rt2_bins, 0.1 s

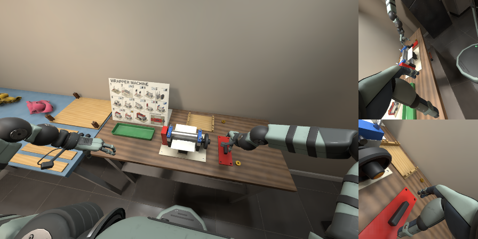R 525 -198 88, 0 0 -100, 100 0 0, 81, tips 13 -9 103, 20 88 105, 5 88 105, -9 34 55. L 296 393 187, 0 1 -100, -43 91 1, 81, tips 13 9 104, 20 -88 105, 5 -88 105, -8 -34 55. Base. Camera 131 16 685, 65 12 -75, 18 -98 0

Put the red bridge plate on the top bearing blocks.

0 128 127 123 128 128 128 0 128 128 128 128 128 128 128 128 128 128 128 128 128 128 128 128 128 128 0 128 128 128 128 128 128 128 128 128 128 128 128 128 128 128
